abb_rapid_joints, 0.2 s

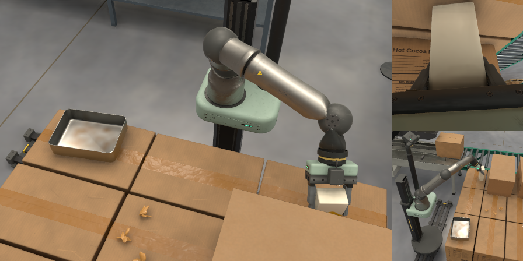R joints 1 42 68 81 -74 60 62, 607 392 1164, 62 18 -77, -28 96 0, 69. Torso joints 530. Camera 1160 225 2023, -62 -19 -76, -30 95 0
MoveAbsJ [0.9,41.9,68.1,81.1,-73.7,59.8,62.4], vmax, fine, tool0;
g_MoveTo 69.5;
Set_torso [530.1];

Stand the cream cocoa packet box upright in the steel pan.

MoveAbsJ [0.9,41.8,68.2,80.8,-73.4,60.1,62.0], vmax, fine, tool0;
g_MoveTo 67.6;
